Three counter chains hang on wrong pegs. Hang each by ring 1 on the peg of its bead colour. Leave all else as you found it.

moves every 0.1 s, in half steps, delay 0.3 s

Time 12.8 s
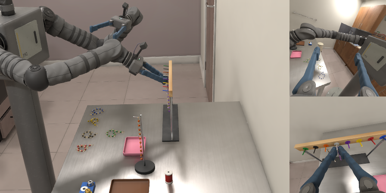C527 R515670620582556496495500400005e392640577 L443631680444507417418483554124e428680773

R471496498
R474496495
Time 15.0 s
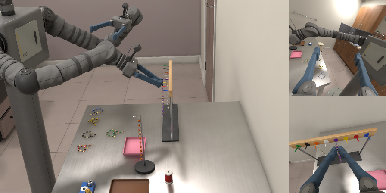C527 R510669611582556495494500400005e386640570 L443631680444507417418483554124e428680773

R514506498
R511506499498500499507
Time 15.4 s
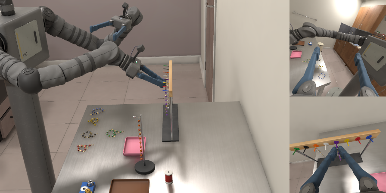C527 R513670611582556495494500400005e387641572 L443631680444507417418483554124e428680773

R500500500
hold
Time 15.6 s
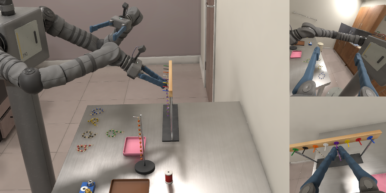C527 R514670611583556495494500400005e388641572 L443631680444507417418483554124e428680773

hold
R493500499
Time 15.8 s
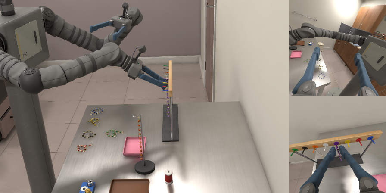C527 R514671611583556495494499400013e388641573 L443631680444507417418483554124e428680773

R484500501
R469500501
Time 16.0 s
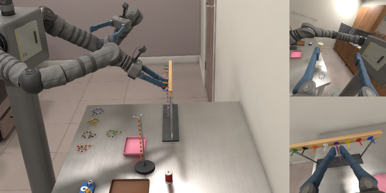C527 R514671611583556495494499400013e388641573 L443631680444507417418483554124e428680773

R459500504
R460500509
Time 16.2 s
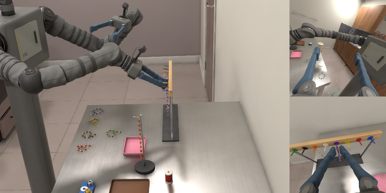C527 R514671611583556495494499400013e388641573 L443631680444507417418483554124e428680773

R471500515
R485500536502500501500e505492504
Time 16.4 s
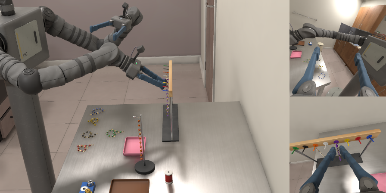C527 R512670611583556495494499400013e387641571 L443631680444507417418483554124e428680773

R497500556
R504496576
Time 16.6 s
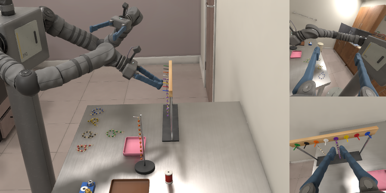C527 R508670611583556495494499400013e385642569 L443631680444507417418483554124e428680773

R506498583e539484541
R505498572e533480536
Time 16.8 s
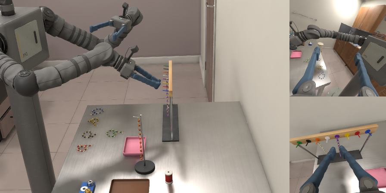C527 R506671613583556495494500400013e384641569 L443631680444507417418483554124e428680773

R504498551e525478527
R502498530
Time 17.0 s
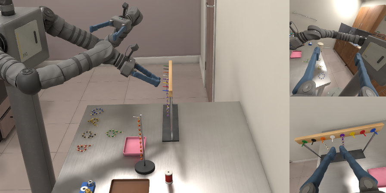C527 R507670619583556495494500400013e387641571 L443631680444507417418483554124e428680773

hold
hold
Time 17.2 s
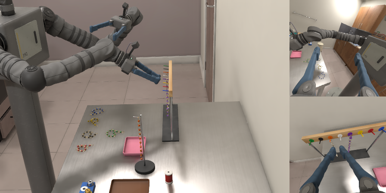C527 R507670626583556495494500400013e390639575 L443631680444507417418483554124e428680773

hold
hold
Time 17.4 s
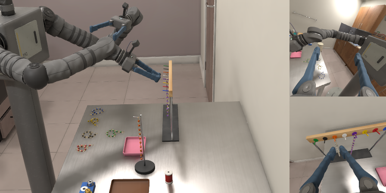C527 R507670629583556495494500400013e392638576 L443631680444507417418483554124e428680773

R508508503
R514514505
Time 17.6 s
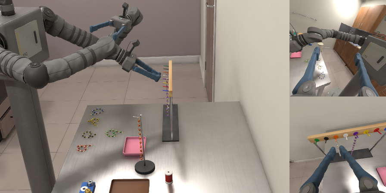C527 R508670630583556495494500400013e392637577 L443631680444507417418483554124e428680773

R519518508499498502500
R519514508e512494514
R522508504e512486514
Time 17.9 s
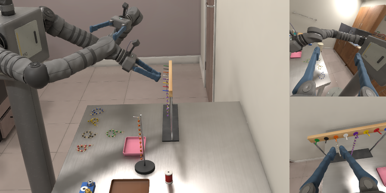C527 R508670630583556495494500400013e392637577 L443631680444507417418483554124e428680773

R522502502e511482511
R518500499e510488510
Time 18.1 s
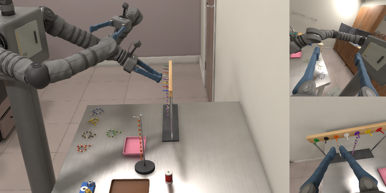C527 R509672630582556495494500400013e393638578 L443631680444507417418483554124e428680773

R516500499e507494508
hold
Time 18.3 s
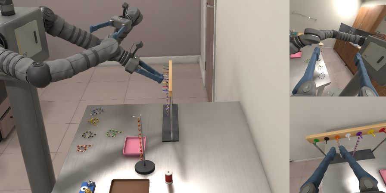C527 R511673631582557495495500400013e394637579 L443631680444507417418483554124e428680773

hold
R502496497
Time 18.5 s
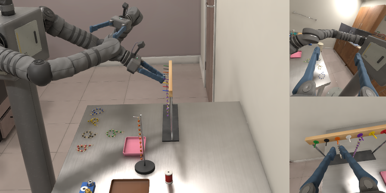C527 R513673631582557495495499400013e395636580 L443631680444507417418483554124e428680773

R499492494
R499488492
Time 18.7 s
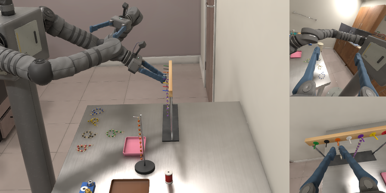C527 R514673631582557495495500400013e396636581 L443631680444507417418483554124e428680773

R497488490
hold
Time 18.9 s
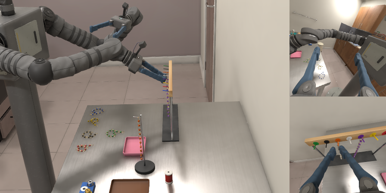C527 R514673631582557495495500400013e396636581 L443631680444507417418483554124e428680773

R498496496
hold
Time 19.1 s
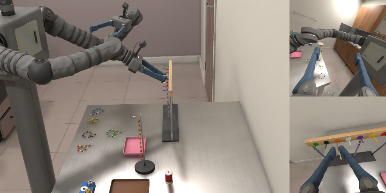C527 R514672630582557495495499400013e395635581 L443631680444507417418483554124e428680773

hold
hold
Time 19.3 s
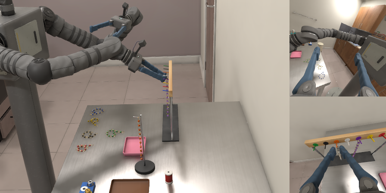C527 R514671629582557495495499400013e395635580 L443631680444507417418483554124e428680773

hold
R502500501502492501500
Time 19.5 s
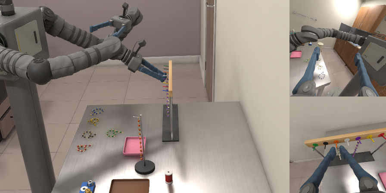C527 R514671629582557495495499400013e395635580 L443631680444507417418483554124e428680773

R503500500503484500500
R507500498501480498500
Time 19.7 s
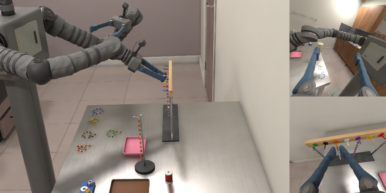C527 R514671629582557495495499400013e395635580 L443631680444507417418483554124e428680773

R512498497501482498500
R513498500500488500500
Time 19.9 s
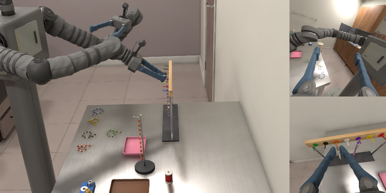C527 R514671629582557496496500400013e395635580 L443631680444507417418483554124e428680773

R512498501
hold
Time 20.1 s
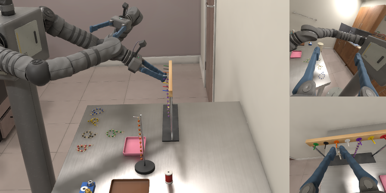C527 R514671629582557501501500400013e394636578 L443631680444507417418483554124e428680773

R504500501
hold
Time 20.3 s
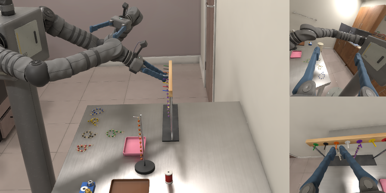C527 R515670629582557505506500400013e393636578 L443631680444507417418483554124e428680773

hold
hold
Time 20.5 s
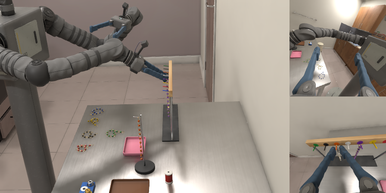C527 R516670629582557506507500400013e394636578 L443631680444507417418483554124e428680773

hold
R500500500500500500496
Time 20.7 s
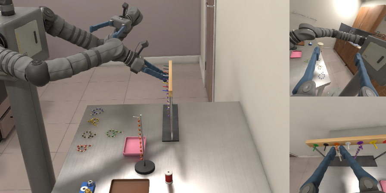C527 R516670629582557506507500400013e394636578 L443631680444507417418483554124e428680773

hold
hold
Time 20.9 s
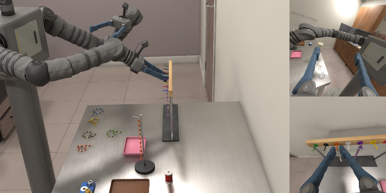C527 R516670629582557506507500400013e394636578 L443631680444507417418483554124e428680773

hold
hold
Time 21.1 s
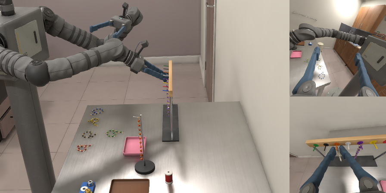C527 R516670629582557506506500400013e394636578 L443631680444507417418483554124e428680773

hold
hold
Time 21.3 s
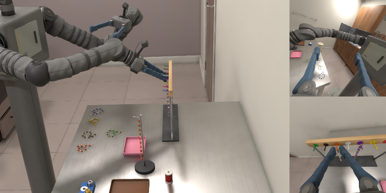C527 R516670629582557506507500400010e394636578 L443631680444507417418483554124e428680773

hold
hold
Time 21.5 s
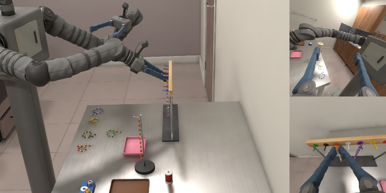C527 R516670629582557506507500400008e394636578 L443631680444507417418483554124e428680773

hold
hold
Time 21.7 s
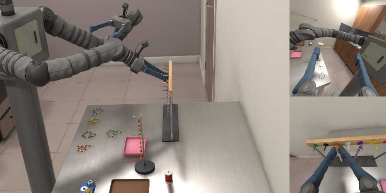C527 R516670629582557506507500400008e394636578 L443631680444507417418483554124e428680773

R500500500500500500503
R500500500500500500503
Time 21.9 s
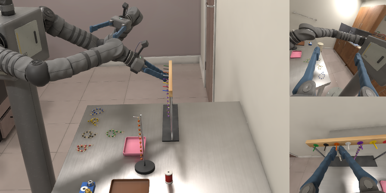C527 R516670629582557506507500400008e394636578 L443631680444507417418483554124e428680773

R500500500500500500503
R500500500500500500503
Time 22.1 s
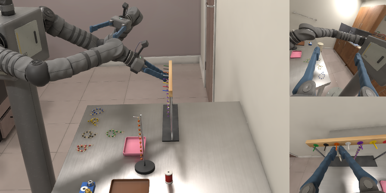C527 R516670629582557506507500400008e394636578 L443631680444507417418483554124e428680773

R500500500500500500497
hold
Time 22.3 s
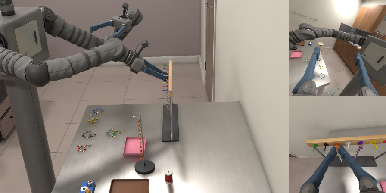C527 R516670629582557506507500400008e394636578 L443631680444507417418483554124e428680773

hold
hold
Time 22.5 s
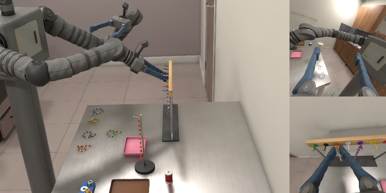C527 R516670629582557506507500400011e394636578 L443631680444507417418483554124e428680773

hold
hold
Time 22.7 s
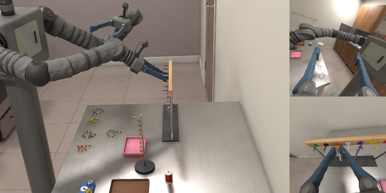C527 R516670629582557506507500400011e394636578 L443631680444507417418483554124e428680773

hold
hold
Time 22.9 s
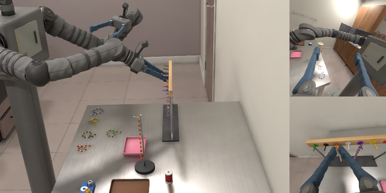C527 R516670629582557506507500400006e394636578 L443631680444507417418483554124e428680773

R500498500
R497494500
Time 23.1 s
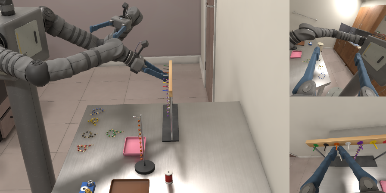C527 R516670629582557506507500400005e394636578 L443631680444507417418483554124e428680773

R492492501
R484492501
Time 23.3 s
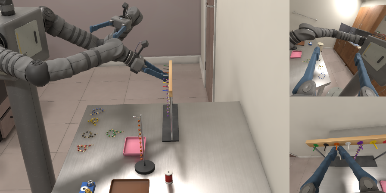C527 R516670629582557506507500400005e394636578 L443631680444507417418483554124e428680773

R479494501
R474496500
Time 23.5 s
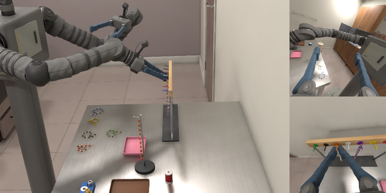C527 R516670629582557506507500400005e394636578 L443631680444507417418483554124e428680773

R472496501
R472494501
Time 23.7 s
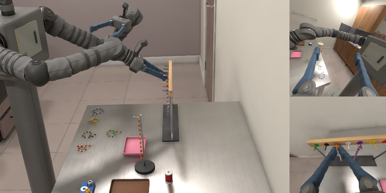C527 R515669629582557506507500400005e393635577 L443631680444507417418483554124e428680773

R473496499
R475496496500502500500
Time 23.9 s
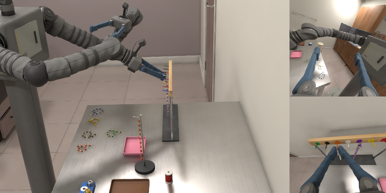C527 R513669629582557506507500400005e392635576 L443631680444507417418483554124e428680773

R483498487500506500500
R490498480500508500500
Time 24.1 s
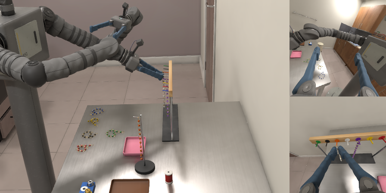C527 R510669629582556506507500400005e391635575 L443631680444507417418483554124e428680773

R500500474500510500500
R503500470500510500500
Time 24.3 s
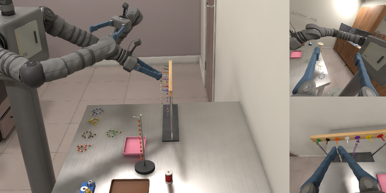C527 R508668629582556505506500400005e390635573 L443631680444507417418483554124e428680773

R506502469500512500500
R505502471500512500500
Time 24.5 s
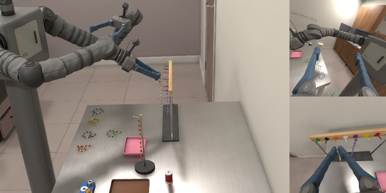C527 R507668628582556504504500400005e389635572 L443631680444507417418483554124e428680773

R504502475498510499500
R502500481498508499500
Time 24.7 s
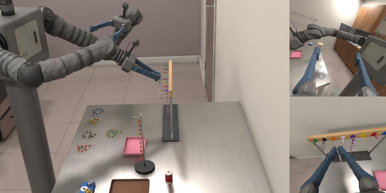C527 R507668625583556501501500400005e389635572 L443631680444507417418483554124e428680773

hold
hold
